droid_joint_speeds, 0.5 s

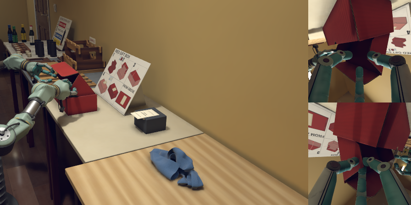R joints 33 45 -34 119 -140 42 104, 571 -126 139, 71 67 -22, -61 74 27, 5, tips 0 -10 146, 8 7 148, -4 10 146. L joints 32 52 -37 124 -136 37 108, 534 130 138, 67 -71 -23, 65 71 -29, 38, tips 0 27 146, 23 -13 147, -23 -14 147. Torso joints 285. Base. Camera 169 -1548 635, 49 79 -36, 86 -51 5

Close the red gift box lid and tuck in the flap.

[0.00, 0.00, 0.00, 0.00, 0.00, 0.00, 0.00, 0.98, 0.002, 0.000, -0.002, 0.000, 0.000, 0.000, 0.000, 0.000, 0.000, 0.79, 0.26, -0.28, -0.24, 0.90, 0.78, -0.85, 0.45, 0.000, 0.039, 0.001, 0.035, -0.021, 0.000, -0.036, -0.020, 0.000, 0.000, 0.000, 0.000, 0.000]
